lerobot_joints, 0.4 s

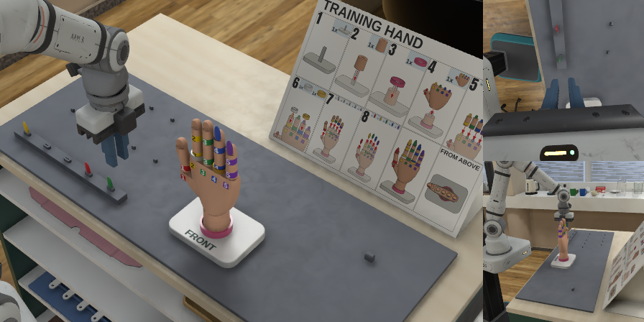R joints -33 13 119 0 49 110, 417 229 1000, -1 -1 -100, 98 22 -1, 16. Torso joints 486. Camera -10 -684 1906, 44 58 -68, 79 -61 0
{"j1.pos": -32.6, "j2.pos": 12.5, "j3.pos": 118.7, "j4.pos": 0.0, "j5.pos": 49.5, "j6.pos": 109.9, "grip.pos": 14, "t1.pos": 486.2}

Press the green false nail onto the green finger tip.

{"j1.pos": -36.0, "j2.pos": 15.4, "j3.pos": 120.2, "j4.pos": 0.2, "j5.pos": 44.5, "j6.pos": 113.1, "grip.pos": 14, "t1.pos": 486.2}
